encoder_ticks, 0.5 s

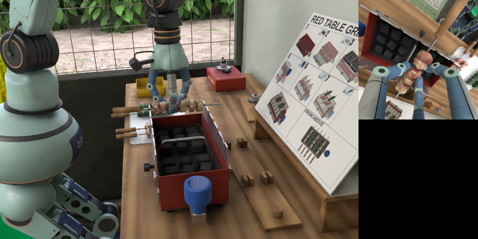R joints 36 12 110 6 51 -129, 344 -255 194, 0 -1 -100, 0 100 -1, 31, tips 0 -27 147, 18 13 145, -17 12 146. Torso joints 252. Base. Camera 279 -1024 507, 10 90 -42, 99 -13 -5
2456,2187,3296,2115,2624,577,31,0,-27,147,18,13,145,-17,12,146,252,0,0,2048

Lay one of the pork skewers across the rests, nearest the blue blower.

2560,2311,3130,2115,2664,482,16,0,-23,145,17,9,144,-16,9,145,252,0,0,2048
